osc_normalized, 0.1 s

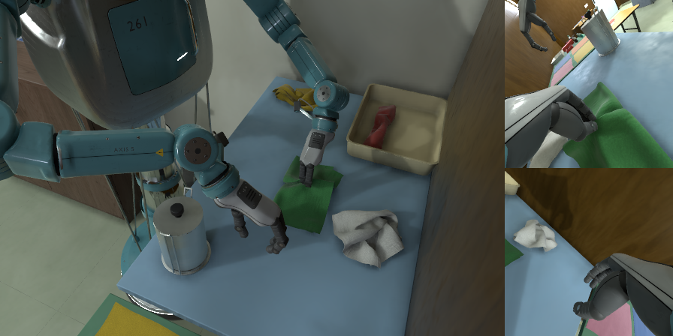R 531 -160 993, 0 0 -100, 97 25 0, 41, tips 15 19 124, 21 75 125, 4 75 125. L 449 151 847, 1 -3 -100, -32 95 -3, 0, tips 15 -43 122, 19 -56 124, 5 -56 124. Base. Camera 791 -495 1582, -45 55 -70, 77 63 0

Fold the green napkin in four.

[0.000, 0.000, 0.000, 0.000, 0.000, 0.000, 0.15, 0.000, 0.000, 0.000, 0.000, 0.000, 0.000, 0.000, 0.000, 0.000, 0.000, 0.001, 0.007, 0.001, 0.000, -0.006, 1.00, 0.000, 0.000, 0.000, 0.000, 0.000, 0.000, 0.000, 0.000, 0.000, 0.000, 0.000, 0.000]
